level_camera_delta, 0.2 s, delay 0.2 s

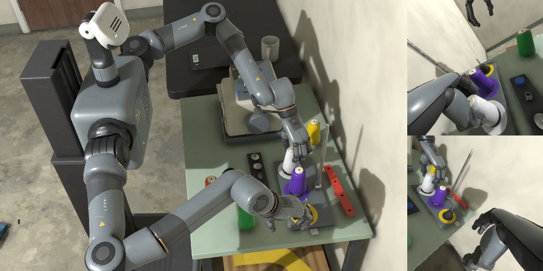R 136 1008 672, 0 100 0, 94 0 34, 56, tips 17 10 123, 27 83 125, 6 83 125, -16 83 121. L 207 1096 1003, 0 100 0, -46 0 89, 36, tips 18 -19 124, 26 -71 125, 6 -72 125, -14 -65 121. Camera 1184, -6 70 71, 100 8 0

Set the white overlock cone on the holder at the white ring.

R501501500500500500501t499500500i501500500m500500500r500500500 L500500500500500500504t500503500i500497500m500497500r500497500
